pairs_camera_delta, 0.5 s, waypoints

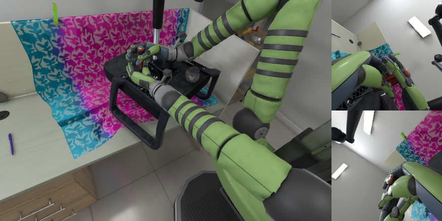R -114 -189 584, -60 60 -53, -80 -51 32, 33, tips 15 19 147, 23 67 143, 6 68 143. L -97 -204 651, -8 -76 65, 100 -3 9, 28, tips 15 -18 147, 23 -62 144, 7 -60 145. Camera 785, 11 -64 -76

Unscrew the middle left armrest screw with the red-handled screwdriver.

R: position x=-2 y=+5 z=-4 rotation rx=+0.0 ry=+0.0 rz=-0.1 grip=-11 thumb thumb_x=+0 thumb_y=+5 thumb_z=-1 index index_x=+0 index_y=-5 index_z=+1 middle middle_x=+0 middle_y=-6 middle_z=+1 | L: position x=+0 y=+0 z=+0 grip=-15 thumb thumb_x=+3 thumb_y=-26 thumb_z=-1 index index_x=-3 index_y=+22 index_z=-9 middle middle_x=+0 middle_y=+10 middle_z=-4
